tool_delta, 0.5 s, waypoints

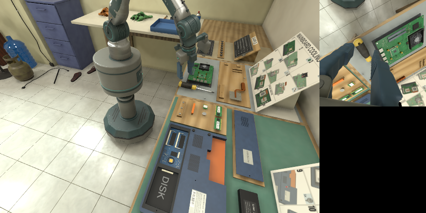R 168 449 702, 19 97 17, 86 -25 45, 48. Base. Camera 1360, 1 72 70, 100 -2 0

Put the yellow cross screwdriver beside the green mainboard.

R495486544530503417500
